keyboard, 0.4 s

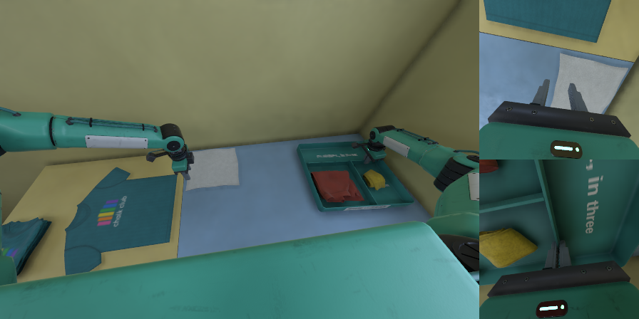R 689 693 528, 25 97 2, -7 0 100, 4. L -222 573 373, 0 100 0, -14 0 99, 40. Base. Head -8 52. Camera 725, 0 79 61, 100 0 0

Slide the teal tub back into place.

R> a1 w13 q3 x4
